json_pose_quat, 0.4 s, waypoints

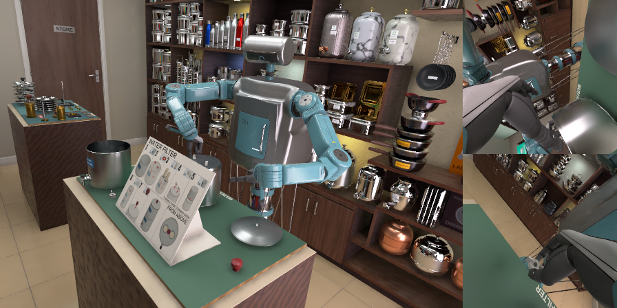R 349 -141 131, 2 -7 -100, -96 -27 0, 10, tips 15 29 124, 16 63 125, 7 45 64. L 393 239 195, 14 -92 -37, 99 14 3, 71, tips 16 12 123, 15 -105 124, 6 -44 74. Base. Camera 1108 942 632, -64 -69 -34, -75 66 7
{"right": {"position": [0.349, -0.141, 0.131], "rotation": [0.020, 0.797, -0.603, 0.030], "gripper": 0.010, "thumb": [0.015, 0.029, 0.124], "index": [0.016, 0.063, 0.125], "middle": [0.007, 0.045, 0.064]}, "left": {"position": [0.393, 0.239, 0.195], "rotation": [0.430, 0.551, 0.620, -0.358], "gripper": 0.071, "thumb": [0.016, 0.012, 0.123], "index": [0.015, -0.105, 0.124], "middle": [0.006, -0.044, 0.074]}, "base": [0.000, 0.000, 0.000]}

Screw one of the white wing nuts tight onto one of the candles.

{"right": {"position": [0.365, -0.098, 0.192], "rotation": [0.009, 0.942, -0.333, 0.034], "gripper": 0.000, "thumb": [0.016, 0.036, 0.122], "index": [0.016, 0.057, 0.123], "middle": [0.007, 0.045, 0.065]}, "left": {"position": [0.392, 0.239, 0.195], "thumb": [0.015, 0.011, 0.123]}}
